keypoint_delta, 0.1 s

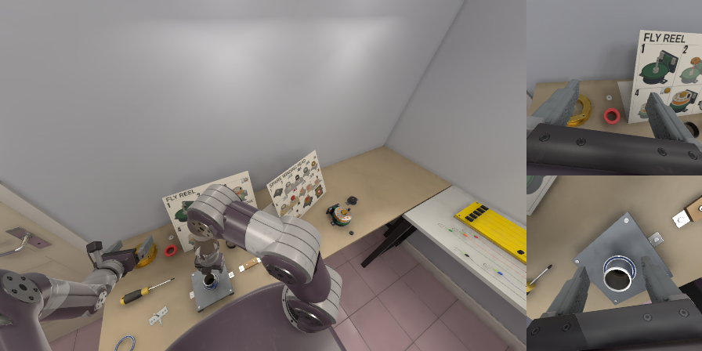R -214 776 263, -15 99 5, 99 15 -5, 74. L -465 615 293, -16 47 87, 98 1 18, 94. Base. Camera 886, 0 69 73, 100 0 0

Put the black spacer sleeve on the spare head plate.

R509498511500494528486501470 L501500500500499499500499499 B500500500
